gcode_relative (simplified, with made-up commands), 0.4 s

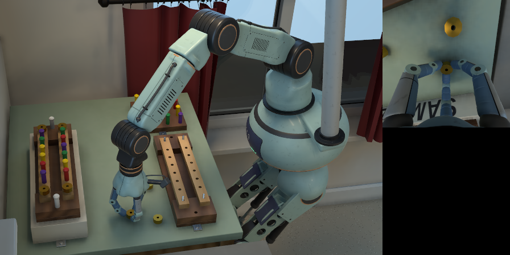R 499 323 20, 0 0 -100, 71 70 1, 20, tips 0 -17 146, 16 9 146, -16 9 146. Base. Camera 659 1476 1155, -21 -78 -59, -97 22 5

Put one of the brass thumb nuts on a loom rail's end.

G91 G1 X-30.2 Y1.8 Z35.8 A0.0 B0.0 C7.3 S5.2
M100 (index) -0.7 -0.9 -0.9
M100 (middle) 1.3 0.1 -0.4
